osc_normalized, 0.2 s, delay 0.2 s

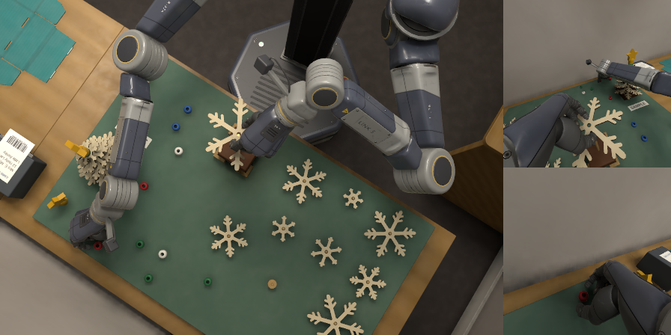R 801 -230 31, 36 21 -91, 57 -82 4, 19, tips 15 23 124, 15 71 126, 6 44 74, -10 40 66, -21 39 60. L 423 -8 237, -1 -42 -91, -99 10 -4, 14, tips 15 -29 125, 15 -72 125, 6 -44 68, -10 -41 61, -21 -40 55. Base. Camera 582 96 1173, -11 -5 -99, -44 90 0

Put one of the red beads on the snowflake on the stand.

[0.000, 0.004, 0.001, 0.000, 0.000, 0.000, 0.61, 0.000, 0.000, 0.000, 0.000, 0.000, 0.000, 0.000, 0.000, 0.000, 0.000, 0.000, 0.000, 0.000, 0.000, 0.000, 0.010, 0.001, -0.023, 0.000, 0.000, 0.000, 1.00, 0.000, 0.000, 0.000, 0.000, 0.000, 0.000, 0.000, 0.000, 0.000, 0.000, 0.000, 0.000, 0.000, 0.000, 0.000, 0.000, 0.000, 0.000]
